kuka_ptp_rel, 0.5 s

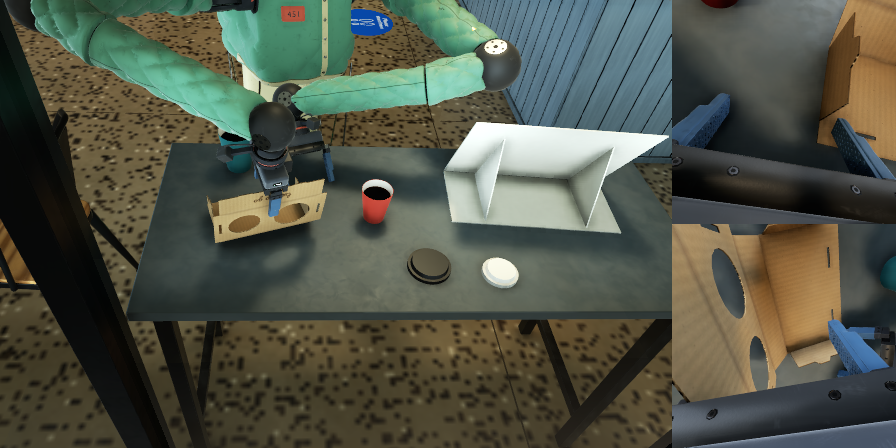R joints 116 47 -121 104 -66 85 -44, 727 -275 993, -24 -1 -97, -97 -4 24, 90. L joints 90 11 -109 126 -140 98 -58, 585 -131 866, 71 4 -71, 6 -100 1, 109. Torso joints 616. Base. Camera 1547 -465 1765, -64 28 -72, 34 94 6

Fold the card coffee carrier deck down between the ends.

R: PTP_REL {A1 3.66, A2 8.58, A3 -1.54, A4 17.27, A5 -9.79, A6 -5.42, A7 10.18}
R: GRIP(89.6)
L: PTP_REL {A1 -0.10, A2 0.07, A3 -0.11, A4 -0.13, A5 -0.13, A6 -0.19, A7 -0.05}
L: GRIP(110.0)
SET_torso({t1 1.3})
